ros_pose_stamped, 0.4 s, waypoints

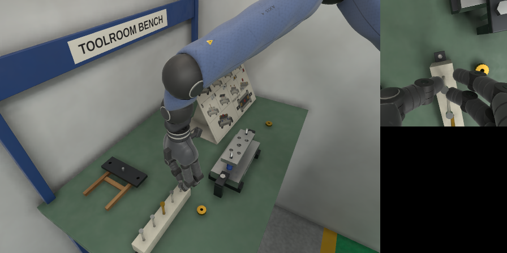R 726 -52 92, -1 0 -100, -99 12 1, 7, tips 0 -11 175, 15 23 178, -15 14 176. Base. Camera 419 265 655, 50 -59 -63, -77 -64 -1
pose: {position: {x: 0.7263, y: -0.0519, z: 0.0916}, orientation: {x: 0.665, y: -0.747, z: -0.002, w: 0.004}}
gripper: {position: 0.0073}
thumb: {thumb_x: 0.0000, thumb_y: -0.0113, thumb_z: 0.1755}
index: {index_x: 0.0152, index_y: 0.0227, index_z: 0.1782}
middle: {middle_x: -0.0152, middle_y: 0.0143, middle_z: 0.1758}
base: {forward: 0.0000, left: 0.0000, turn_left: 0.000}

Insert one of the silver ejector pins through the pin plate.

pose: {position: {x: 0.7269, y: -0.0565, z: 0.1439}, orientation: {x: 0.665, y: -0.747, z: -0.002, w: 0.004}}
gripper: {position: 0.0000}
thumb: {thumb_x: 0.0000, thumb_y: -0.0069, thumb_z: 0.1729}
index: {index_x: 0.0152, index_y: 0.0228, index_z: 0.1779}
middle: {middle_x: -0.0152, middle_y: 0.0077, middle_z: 0.1731}
base: {forward: -0.0001, left: -0.0001, turn_left: 0.000}
